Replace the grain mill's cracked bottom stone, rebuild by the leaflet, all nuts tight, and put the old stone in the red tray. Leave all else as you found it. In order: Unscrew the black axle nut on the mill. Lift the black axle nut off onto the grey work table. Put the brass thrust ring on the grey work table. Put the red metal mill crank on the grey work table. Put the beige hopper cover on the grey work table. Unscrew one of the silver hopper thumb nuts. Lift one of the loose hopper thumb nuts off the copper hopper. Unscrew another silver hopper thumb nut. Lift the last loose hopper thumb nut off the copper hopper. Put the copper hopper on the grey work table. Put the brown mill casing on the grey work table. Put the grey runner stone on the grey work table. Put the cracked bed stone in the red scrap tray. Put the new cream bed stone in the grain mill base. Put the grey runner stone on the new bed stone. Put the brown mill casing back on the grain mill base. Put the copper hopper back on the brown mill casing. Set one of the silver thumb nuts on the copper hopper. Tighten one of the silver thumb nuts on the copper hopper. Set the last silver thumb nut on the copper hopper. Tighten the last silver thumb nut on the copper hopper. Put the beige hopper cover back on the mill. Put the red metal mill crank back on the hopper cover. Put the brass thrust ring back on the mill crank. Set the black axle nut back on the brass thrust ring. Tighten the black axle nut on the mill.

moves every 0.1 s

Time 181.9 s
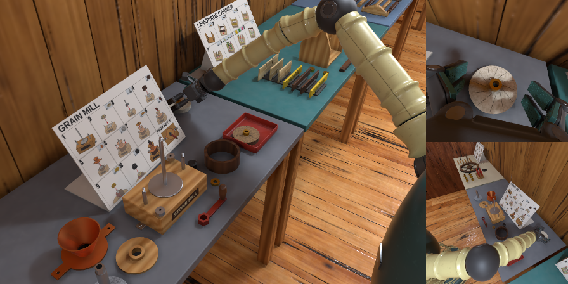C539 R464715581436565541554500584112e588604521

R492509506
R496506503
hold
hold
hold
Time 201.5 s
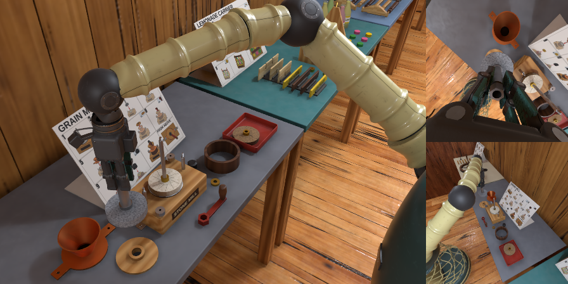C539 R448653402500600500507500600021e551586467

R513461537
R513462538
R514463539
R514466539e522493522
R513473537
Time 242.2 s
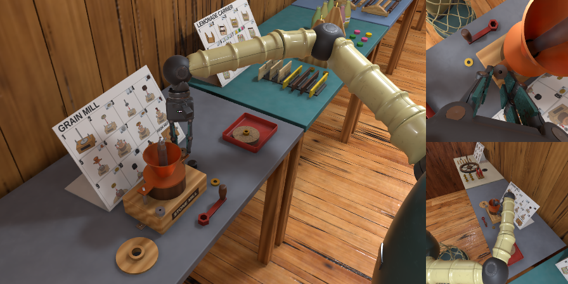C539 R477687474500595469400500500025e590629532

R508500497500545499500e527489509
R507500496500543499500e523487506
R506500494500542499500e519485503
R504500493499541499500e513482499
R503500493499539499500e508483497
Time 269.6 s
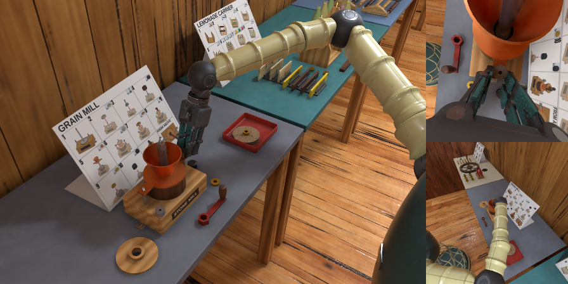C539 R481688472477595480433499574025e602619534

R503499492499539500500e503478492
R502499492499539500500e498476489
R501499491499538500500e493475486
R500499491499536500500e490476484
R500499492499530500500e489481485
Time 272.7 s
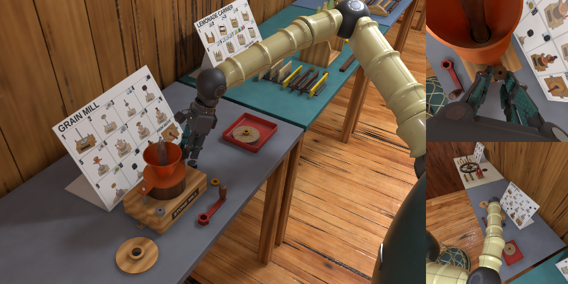C539 R482688469469595494481500598025e603609530

R501500492500532499500e489478485
R500500494500525500500e490483487
R500499496499514500500
hold
hold
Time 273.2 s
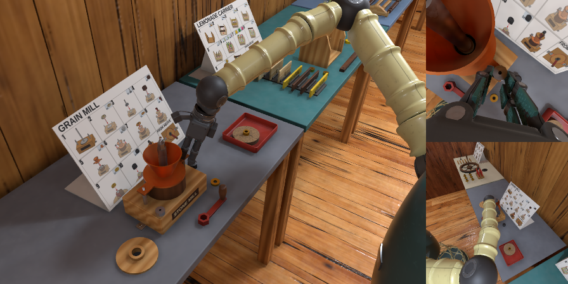C539 R482688467469595506518500598025e599602525

R501499499499500500515
R501499498499500500511
hold
R500500500
hold
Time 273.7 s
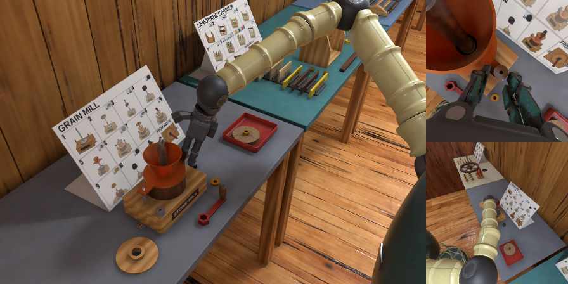C539 R482688467469595505518500598036e599602525

hold
hold
R504483498502496498500
R509466496503490497500e510490498
R510453492505481495500e509488497
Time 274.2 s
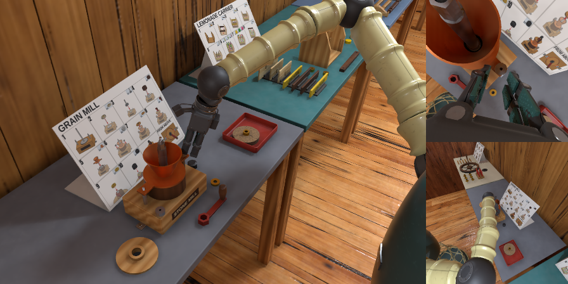C539 R485679466472596505508497600036e601600525

R509450489508473492500e502486493
R503452479509469491500
R498459468509468491500
R491471458509468491500e468483472
R485487451509468491500e457489468
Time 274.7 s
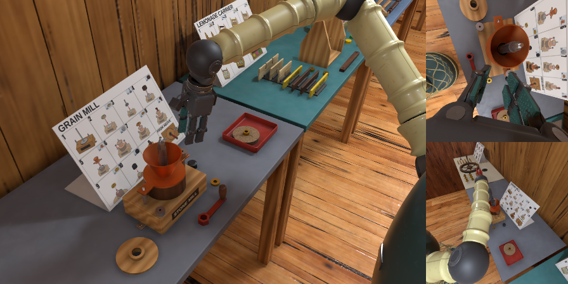C539 R484658450484598508450484585036e595590516

R480504451509468491500e452494466
R479516452509469491500e450499465
R479523455508469491500e451505465
R480529458508468492500e453510466
R480534462508468492500e456514468
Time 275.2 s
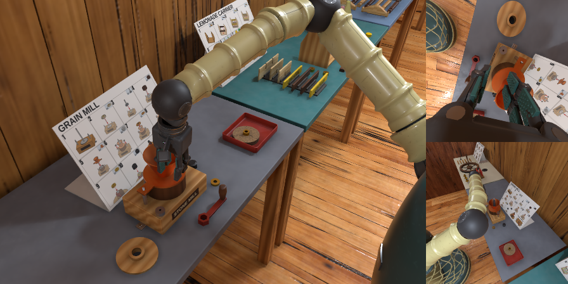C539 R473669426493598518409486539036e569591497

R481538467509469492500e458516468
R484542472509469492500e462519471
R486544477508470493500e467521476
R491540486506475494500e476519484
R495531495505482496500e485514491
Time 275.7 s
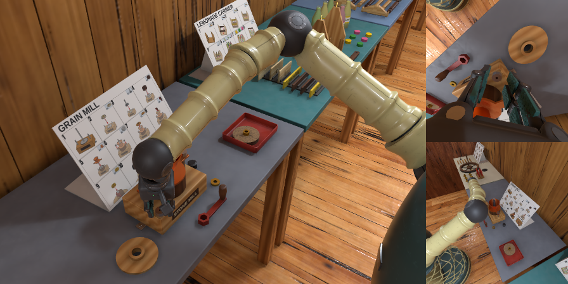C539 R466691414495596529401499486036e549601482

R498516499503490498500
R500504500
hold
hold
hold
hold
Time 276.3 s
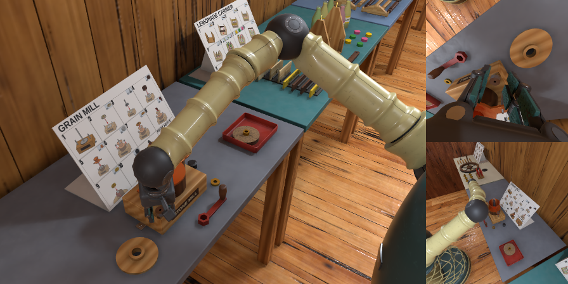C539 R466693414494595531402500481036e547603481

hold
R499511503
R498522507
R498524508e496512505
R499516505e498510505
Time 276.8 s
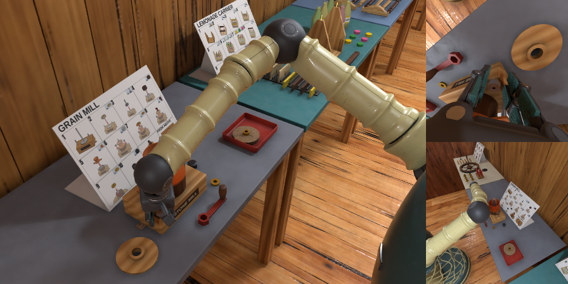C539 R465701417494595531402500481036e546606482

R500507502
R500502500
hold
hold
R501500500500500500464
hold
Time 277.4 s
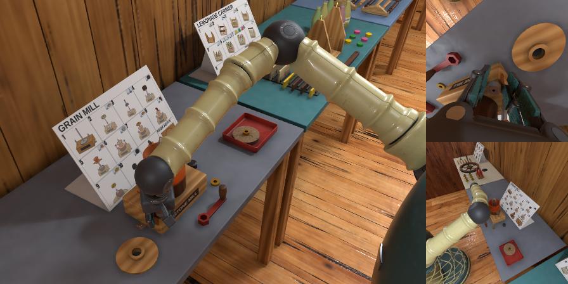C539 R465702417494595531402500481036e546608483

hold
hold
hold
hold
R498486501500493500500
R496471503500485500500
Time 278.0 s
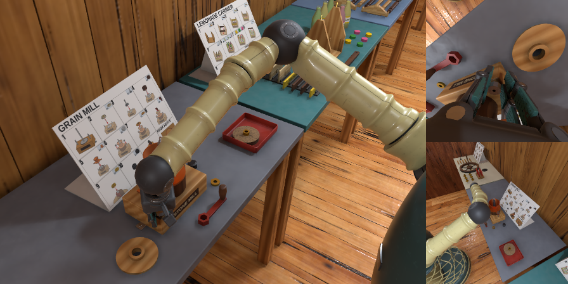C539 R464701417493595530403500477025e547606483

R493460507499478500500e516489515
R490459511500473500500e518493520
R489471513500475500500
R491485511500481500500
R494493505500489501500
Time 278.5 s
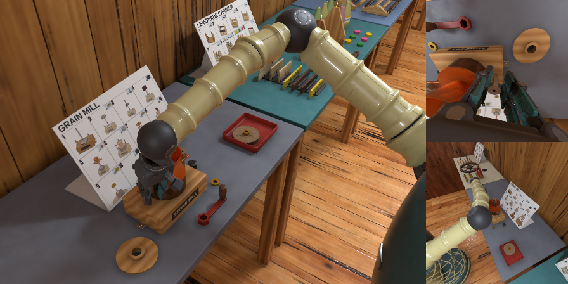C539 R460684422482595524421500439025e554603491

hold
hold
hold
hold
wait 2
R494502508
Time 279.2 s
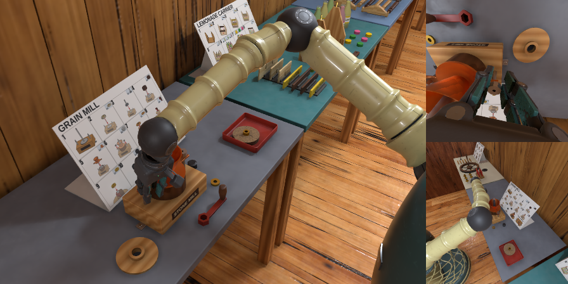C539 R459683423480595524423500436025e555603492

R489504515
R491507513e498509505
R496508507
R499508502
R500507500
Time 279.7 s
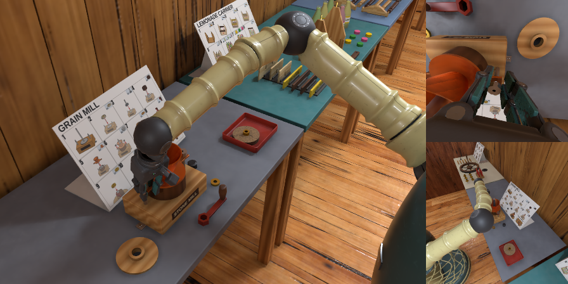C539 R456687428480595523423500436025e554606494

R500505499
hold
hold
R497502498500521499500e489499485
R493502496500542499500
R491502496500550499500e478498467
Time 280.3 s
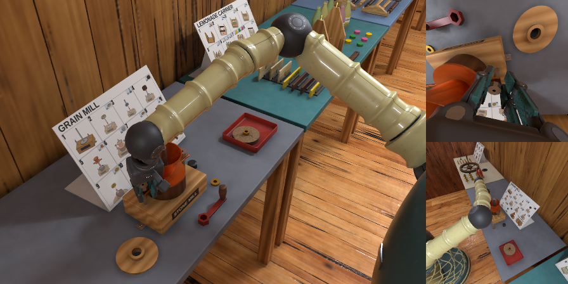C539 R454688427489595528407500463025e550605487

R491502499500551500500e479504471
R491502500501550500500e481506474
R491502502501550500500e483507477
R492502504501550500500e487508483
R493502505501550500500e489509488
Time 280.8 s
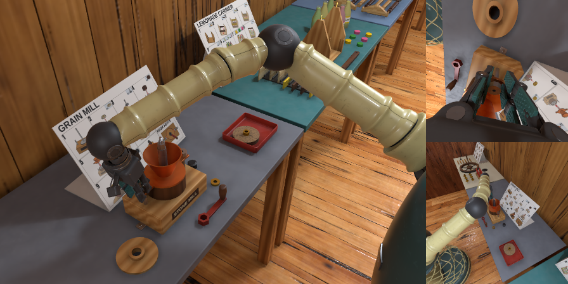C539 R449688427517595526416500554025e541608474

R494502507501551500500e492509494
R495502508501551500500e496508499
R497502508501550500500e500505504
R498502508501548500500e504502509
R499502507501539500500e505500510
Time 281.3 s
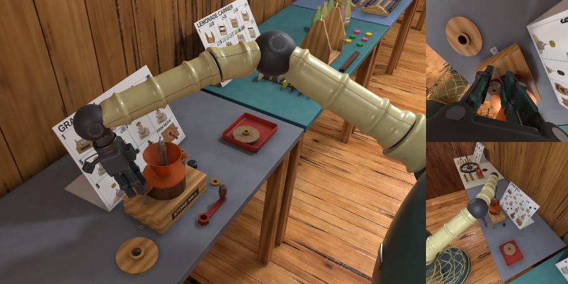C539 R447688431531595504486501599025e539611475

R500502505501527500500e505499508
R500502502501514500500
R499502500501505500500
R499502500
hold
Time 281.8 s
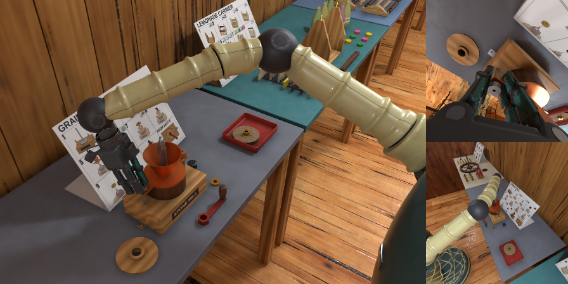C539 R447688433530595494520500598025e541611477

R499502499500496500515
R499501495500476500510
R500499491501455500500e492500485
R502498489501444501500e495498489
R505499489500442501500e500494495
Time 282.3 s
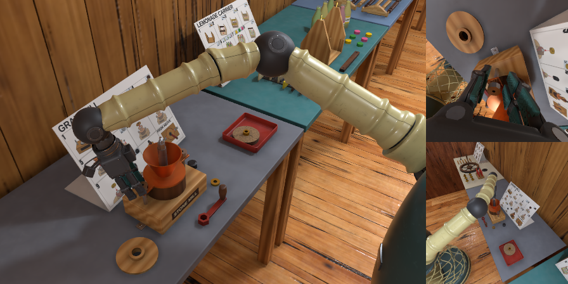C539 R447688430529595511464500593035e538611473

R507499492500442500500e505491501
R508499493500442500500e509490508
R509499494500443500500e514490516
R510499496500443500500e517492523
R511499500500443500500e521495530
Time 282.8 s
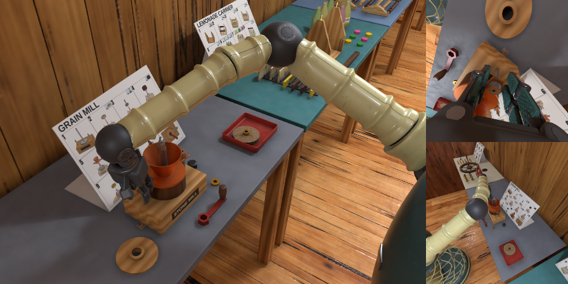C539 R452688426504595531401500511035e544606479

R510499501499445500500e523498533
R508499502499457500500e519501528
R505500502500472500500e513503520
R502501501500486500500
hold
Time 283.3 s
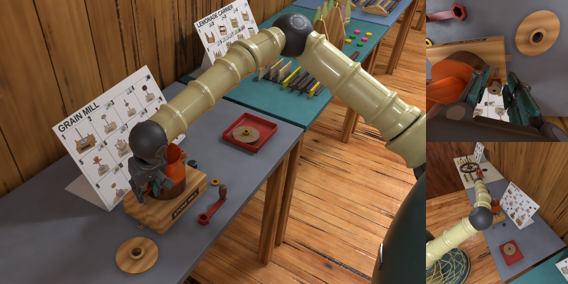C539 R455688427483595526416500445035e552606491

hold
R500499499500500500465
hold
hold
hold
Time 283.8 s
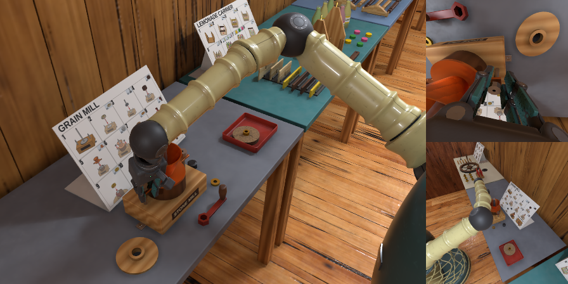C539 R455688427483595526417500445025e553606491

R499500499500504500500
R495500498500525500500e489498484
R491500497500546500500e480498470
R489500498500556500500e478500467
R489500501500557500500e479504470
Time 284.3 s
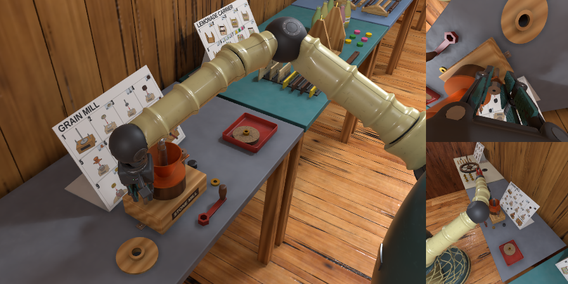C539 R452687426501595530400501500025e545606481

R490500503501557500500e482507475
R491501505501557500500e486509482
R492501507502557500500e489510488
R494501509502557500500e494509496
R496501510501557500500e499506504
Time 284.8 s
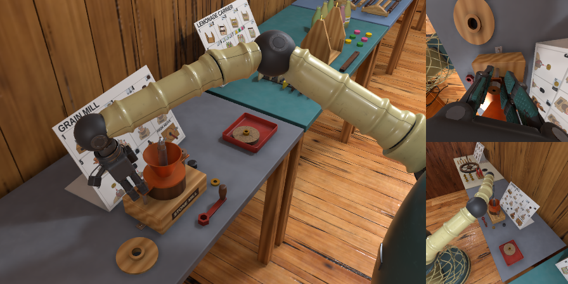C539 R448687429526595517444501583025e538610473

R498501510501555500500e504503510
R500501508502543500500e506500511
R500501506502528500500
R500500503501514500500
hold
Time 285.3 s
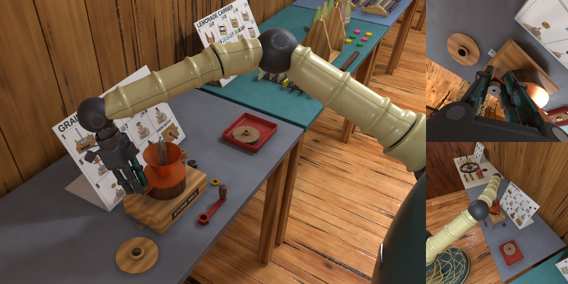C539 R447687433530595493520501598025e541611477

hold
R500500495501476500515
R500500491501452500510e491501484
R502500489501443500500e494499488
R505500490500442500500e500495494
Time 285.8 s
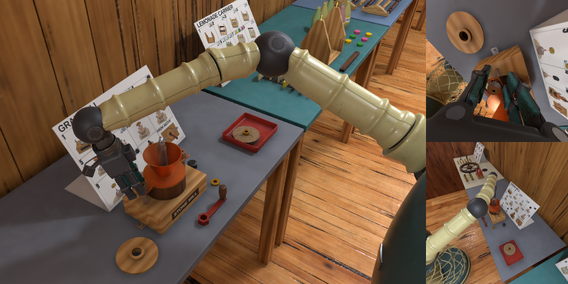C539 R447688430529595511464500593035e538611473

R507499491500442500500e506491501
R508499492500442500500e509490508
R509499494500442501500e513490516
R510499496500442501500e517492523
R511500500500443500500e520495529
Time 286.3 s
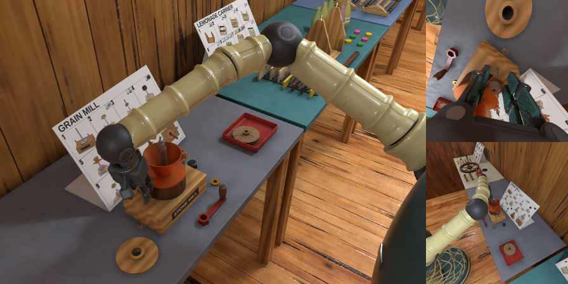C539 R452688427503595531401500510035e544606479

R510500501499445500500e522499533
R508500502499457500500e519501528
R505499502500472500500e513503520
R502499501500486500500
hold
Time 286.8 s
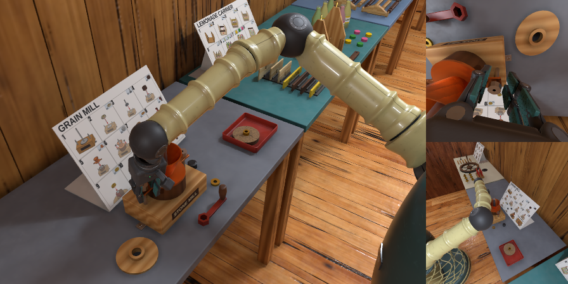C539 R455688427483595526417500445035e552606491

hold
R500500500500501500465
R500500499
hold
hold
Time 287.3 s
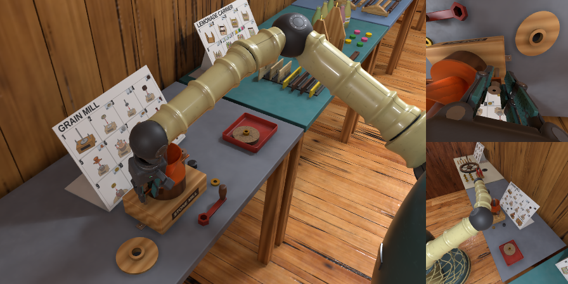C539 R455688427483595526416500445025e552606491

R499500499500504500500
R496500498500524500500
R492500497500545500500e480498470
R490501498500556500500e477503468
R489501500500557500500e479506470
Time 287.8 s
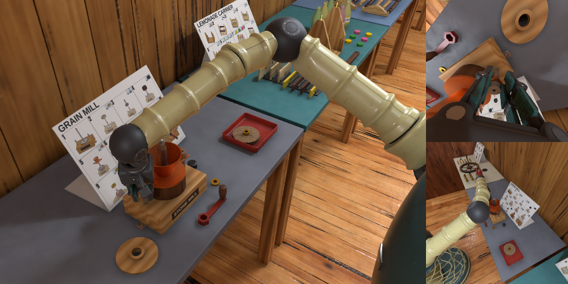C539 R452688426500595531400500500025e545606481

R490501503500557500500e481508475
R491501505501557500500e485510482
R492501507501557500500e489510489
R494501509501557500500e494509496
R496501510501557500500e499506504
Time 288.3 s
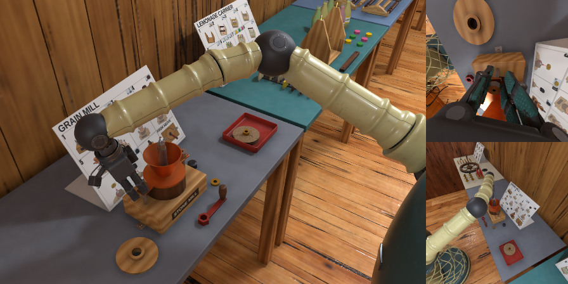C539 R447688429528595514453501588025e539611473

R498501510501555500500e503503510
R500501508501543500500e506499511
R500501506501528500500e505499509
R500501503501514500500
hold
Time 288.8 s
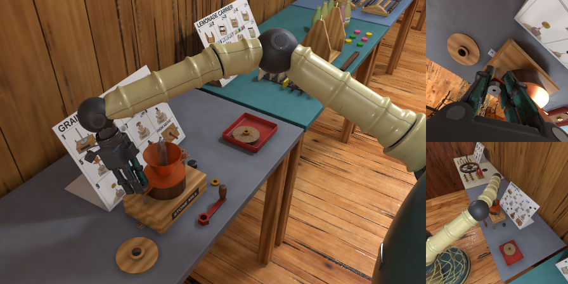C539 R447687433530595493520501598025e541611478

hold
R500501495501476500514
R500501491501451500510e491502484
R502501489501442500500e494500488
R505500490500442500500e500494494
